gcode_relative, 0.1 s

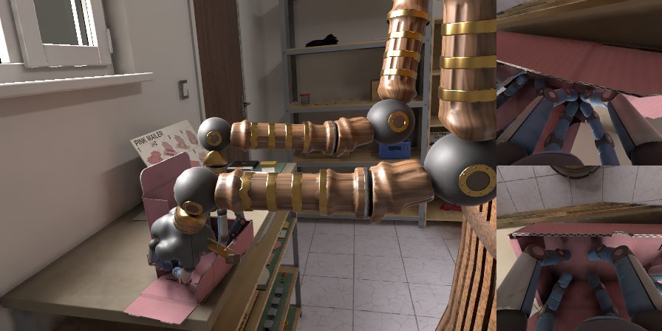R 572 -21 24, 13 -1 -99, 76 64 9, 52, tips 0 -35 179, 36 0 179, 0 36 179, -36 0 179. L 608 119 38, 48 -43 -77, -47 61 -63, 11, tips 0 16 179, 17 0 180, 1 -15 178, -15 0 179. Base. Camera 202 806 454, 29 -92 -25, -96 -28 -8

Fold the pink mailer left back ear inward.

T1 G91 G1 X-0.2 Y-0.4 Z0.1 A0.0 B0.0 C0.0 S59.6
T2 G91 G1 X2.7 Y-6.5 Z0.6 A1.7 B-1.8 C0.6 S15.6
T2 M100 (middle) 0.8 -1.4 0.6
